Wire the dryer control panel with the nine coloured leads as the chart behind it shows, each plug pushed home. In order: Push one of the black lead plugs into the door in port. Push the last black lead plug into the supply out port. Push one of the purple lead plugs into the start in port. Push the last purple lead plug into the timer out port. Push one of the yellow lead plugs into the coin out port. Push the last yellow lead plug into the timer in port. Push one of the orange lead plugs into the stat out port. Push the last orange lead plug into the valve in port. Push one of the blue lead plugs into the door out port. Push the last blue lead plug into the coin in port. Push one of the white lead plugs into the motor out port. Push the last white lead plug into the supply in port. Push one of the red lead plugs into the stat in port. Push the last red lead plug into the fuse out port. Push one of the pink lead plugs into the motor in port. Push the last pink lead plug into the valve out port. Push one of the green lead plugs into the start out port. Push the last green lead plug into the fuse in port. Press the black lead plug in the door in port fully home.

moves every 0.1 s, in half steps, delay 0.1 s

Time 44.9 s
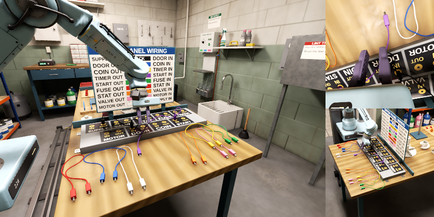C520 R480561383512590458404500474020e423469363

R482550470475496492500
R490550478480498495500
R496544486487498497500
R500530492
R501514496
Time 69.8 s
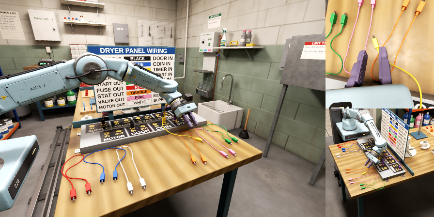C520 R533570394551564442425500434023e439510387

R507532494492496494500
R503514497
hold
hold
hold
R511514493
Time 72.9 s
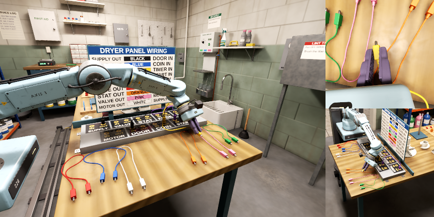C520 R537572391542576451424500435010e444516381

R445466520521526515500
R444470525522526515500
R449474528522526513500
R457480532522528513500
R462482537524528512500
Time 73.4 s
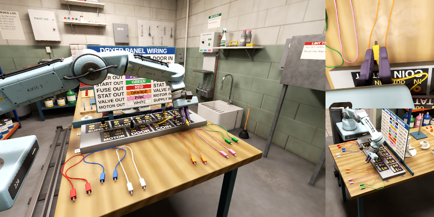C520 R524563397521589460411501454010e441507381

R468484537525526510500
R473482538525526508500
R478484541525528508500
R481486544524528506500
R482488544526526504500
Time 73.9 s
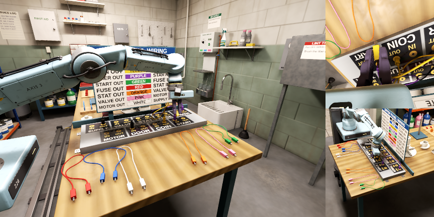C520 R516558408505598479402500479010e441507381

R485488545526526504500
R489490546525526502500
R490492550527528499500
R495492551527528499500
R499494552526526497500
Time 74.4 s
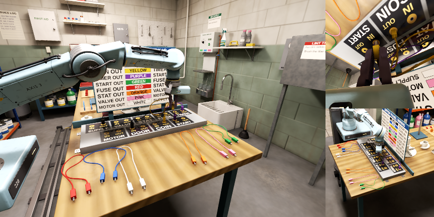C520 R512555421500600503400500505010e441504380

R502498555526526495500
R506496556526526495500e500498492
R511498559525528493500e503502495
R514502561525528492500
R515504564526526489500
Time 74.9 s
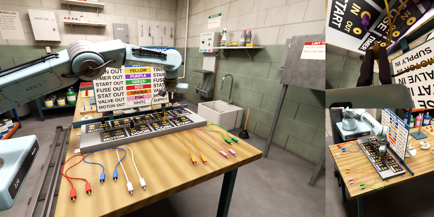C520 R513554436508596526405500530010e441503378

R517512566524526490500
R516520562524526490500
R515528556522526488500
R511536543519526487500
R504546530517522487500
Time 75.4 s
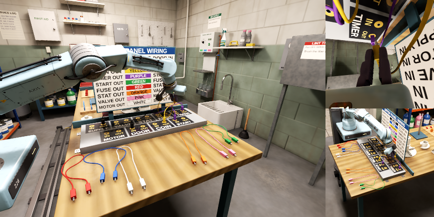C520 R517558453526587543415499552010e440505382

R502546514512512491500
R501540504
R500524500500502500500
R500510500
hold
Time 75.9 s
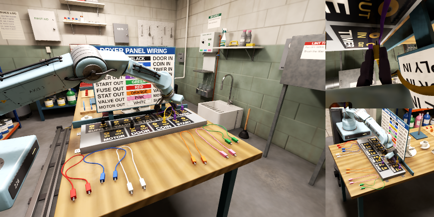C520 R518569457536581547421500561010e441506382

hold
R505488495
R511478487
R518480481
R518492481
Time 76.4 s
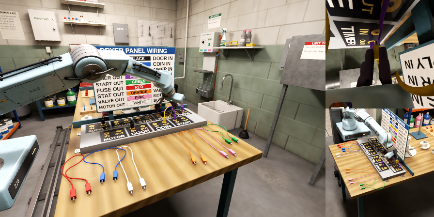C520 R519566456536581546421500561010e441506381

R512510489
R505524497
R495528505
R488520511
R482510517
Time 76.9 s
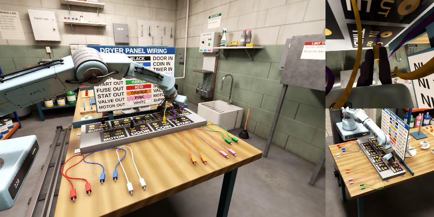C520 R521569453536581546421500561010e442508380

R482504519
R487500512
hold
hold
hold
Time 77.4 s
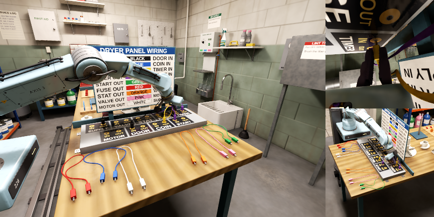C520 R518571457536581546421500561010e441507382

R501500502
R501500504502500499500
R501502502
R500506500
R500514500
R500522500
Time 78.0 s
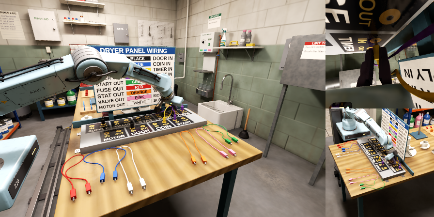C520 R518571457536580547421499561010e441507382

R500532500
R500538500
R501534502
R500528500
R501514502
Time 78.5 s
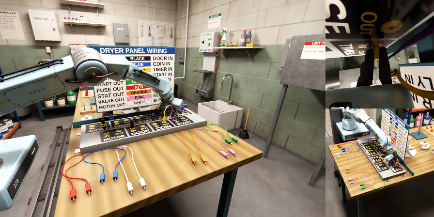C520 R518574457537579548421500561010e442508382

R501502502
R500498500
hold
R500498500
hold
R500498500500500500510
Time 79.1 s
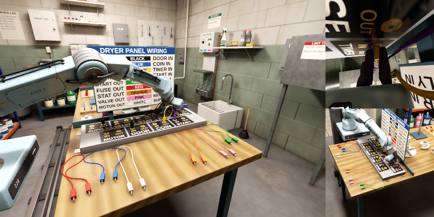C520 R518574457536581547421499561010e441508382

hold
hold
hold
R499496498
R490480492
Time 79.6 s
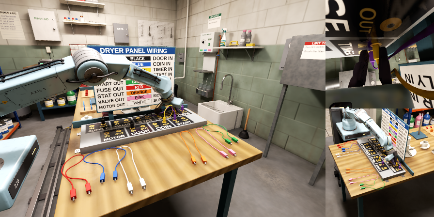C520 R518573457536581547421499561020e441508382

R479460483500498500500
R473440476495492503500
R474430472489484507500
R480420470486478510500
R491420465482474511500
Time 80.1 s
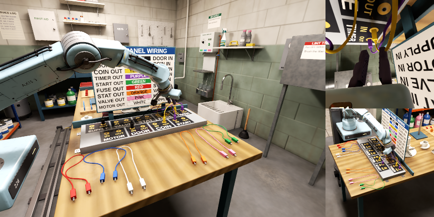C520 R512559451529584546416500555020e439497376

R502436454478474512500
R507450438474474513500
R508472426474474511500
R504488418474476511500
R503500415471478509500
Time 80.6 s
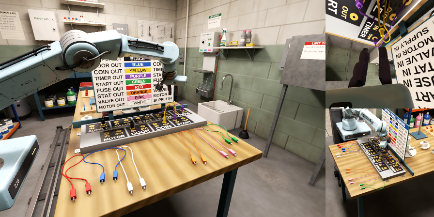C520 R512545435511595531406500533020e439496375

R503508415469478508500
R503514417467480507500
R504516418467482507500
R505518424467482507500
R508522426466484505500
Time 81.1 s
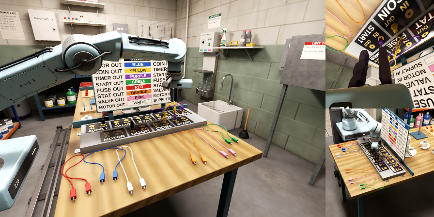C520 R513547412500600503401500515020e441499374

R510524427464486503500
R512524427463486501500
R513524431463488501500
R513524431463488501500
R516526434463490499500
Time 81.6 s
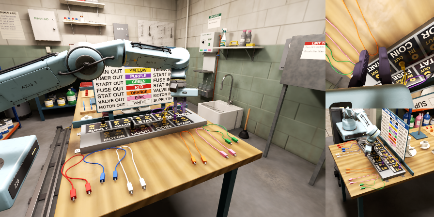C520 R516553393499595470400500502020e442503375

R518526433462490497500
R518528435462492497500
R519530437463494499500
R522536443463494499500
R522542449464494497500
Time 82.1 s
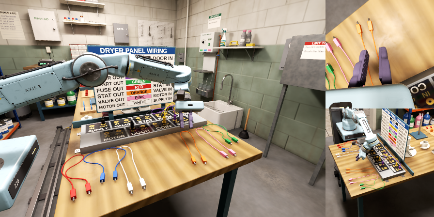C520 R521561375503579439400500495020e444509378

R518546456466494496500
R513548463470496497500
R508546475479498497500
R503540487487498499500e510534497
R501522496e505518495
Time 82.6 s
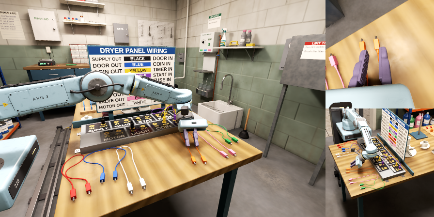C520 R525574365507560420400500491020e446523380

R501508498
hold
hold
R503514487500502500500
R506528476
